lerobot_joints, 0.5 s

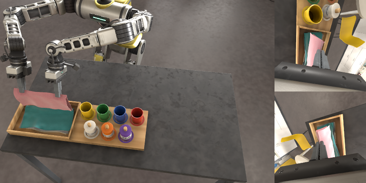R joints 96 36 -82 86 75 -76 -53, 601 -153 172, 52 13 -85, -82 -20 -53, 2. L joints 120 5 -114 79 92 -73 -5, 561 11 171, 51 12 -85, 83 20 53, 2. Torso joints 303. Base. Camera 942 552 1003, -52 -21 -82, -38 93 0
{"right_j1.pos": 96.1, "right_j2.pos": 36.4, "right_j3.pos": -81.7, "right_j4.pos": 85.9, "right_j5.pos": 75.2, "right_j6.pos": -76.3, "right_j7.pos": -53.2, "right_grip.pos": 2, "left_j1.pos": 120.0, "left_j2.pos": 5.3, "left_j3.pos": -114.4, "left_j4.pos": 79.1, "left_j5.pos": 91.6, "left_j6.pos": -72.6, "left_j7.pos": -4.6, "left_grip.pos": 2, "t1.pos": 303.2, "forward.pos": 0.0, "left.pos": 0.0, "turn_left.pos": 0.0}

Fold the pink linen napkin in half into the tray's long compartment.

{"right_j1.pos": 92.8, "right_j2.pos": 27.7, "right_j3.pos": -80.8, "right_j4.pos": 69.2, "right_j5.pos": 69.5, "right_j6.pos": -64.5, "right_j7.pos": -60.5, "right_grip.pos": 1, "left_j1.pos": 114.6, "left_j2.pos": 2.2, "left_j3.pos": -117.2, "left_j4.pos": 65.6, "left_j5.pos": 83.4, "left_j6.pos": -67.3, "left_j7.pos": -9.2, "left_grip.pos": 1, "t1.pos": 303.1, "forward.pos": 0.0, "left.pos": 0.0, "turn_left.pos": 0.0}
